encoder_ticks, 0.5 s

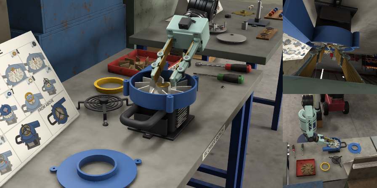R joints 31 46 123 82 66 12, 713 -54 153, 42 80 -42, -88 47 1, 48. Torso joints 104. Base. Camera 817 1107 603, -3 -92 -40, -100 3 0
2401,2573,3448,2976,2801,2188,48,104,0,0,2048

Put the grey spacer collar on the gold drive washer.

2421,2519,3402,2860,2775,2284,28,104,0,0,2048
